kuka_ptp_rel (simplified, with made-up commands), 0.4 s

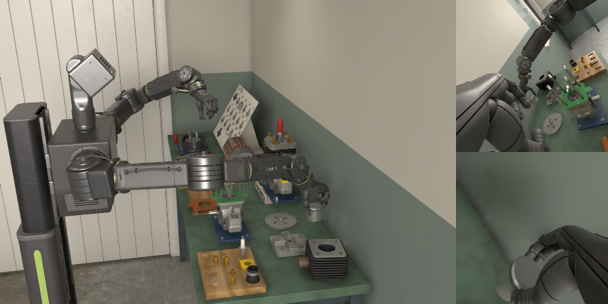R joints 96 19 -111 51 97 -38 13, 737 -121 110, 8 2 -100, 93 35 8, 40, tips 13 10 105, 20 63 106, 5 63 105, -8 35 47, -18 35 43. L joints 105 76 -79 108 131 -65 -33, 450 230 312, 11 -29 -95, -36 88 -31, 20, tips 14 -17 90, 14 -62 92, 5 -36 62, -8 -34 55, -18 -33 50. Torso joints 623. Base. Camera 236 -1392 776, 16 93 -34, 98 -18 -2

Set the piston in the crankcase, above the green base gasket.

R: PTP_REL {A1 6.78, A2 7.33, A3 4.51, A4 16.36, A5 3.88, A6 -5.47, A7 -7.30}
R: GRIP(25.6)
L: PTP_REL {A1 0.03, A2 -0.08, A3 0.01, A4 -0.14, A5 0.03, A6 -0.08, A7 -0.01}
L: GRIP(19.8)
